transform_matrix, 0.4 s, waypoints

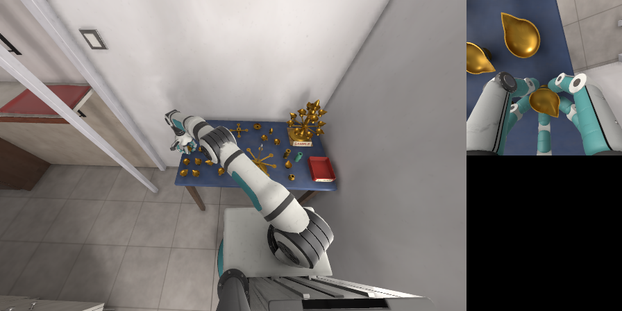R 594 465 36, -7 -7 -99, 97 24 -9, 35, tips 0 -25 146, 22 -8 146, 15 20 146, -15 21 147, -23 -8 147. Base. Camera 14 189 845, 55 -1 -84, -1 -100 0
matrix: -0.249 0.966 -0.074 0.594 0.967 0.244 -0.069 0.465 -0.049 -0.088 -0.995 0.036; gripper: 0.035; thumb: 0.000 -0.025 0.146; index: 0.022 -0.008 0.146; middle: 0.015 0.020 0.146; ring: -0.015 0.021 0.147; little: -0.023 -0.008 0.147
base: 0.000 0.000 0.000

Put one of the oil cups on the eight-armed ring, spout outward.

matrix: -0.295 0.953 -0.070 0.584 0.954 0.290 -0.072 0.390 -0.048 -0.088 -0.995 0.080; gripper: 0.020; thumb: 0.000 -0.016 0.142; index: 0.012 -0.003 0.141; middle: 0.007 0.009 0.140; ring: -0.007 0.009 0.141; little: -0.011 -0.003 0.141
